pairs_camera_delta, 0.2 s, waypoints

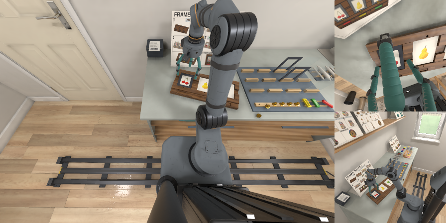R 129 -246 705, 0 46 89, 98 -19 10, 113. Base. Camera 564, 0 -47 -89

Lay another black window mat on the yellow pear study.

position x=+0 y=+0 z=+0 | base forward=+0 left=-8 turn_left=+0.0
